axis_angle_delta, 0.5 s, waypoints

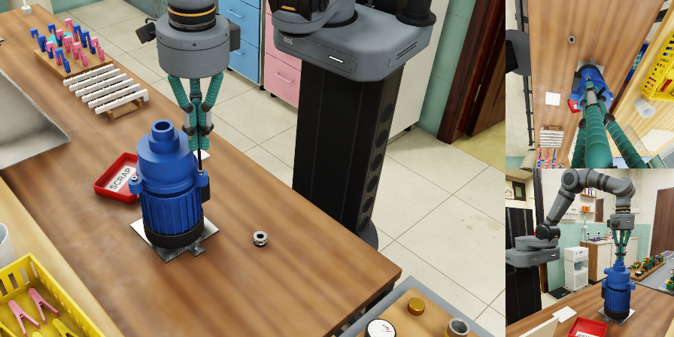R 594 135 225, 2 0 -100, 65 76 1, 3. Base. Camera 1048 639 732, -58 -50 -64, -66 75 1

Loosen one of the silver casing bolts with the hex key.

position: -0.1 0.0 0.3; rotation: 0.02 0.01 -1.00 34.5; gripper: 0.0
base: 0.0 0.0 0.0
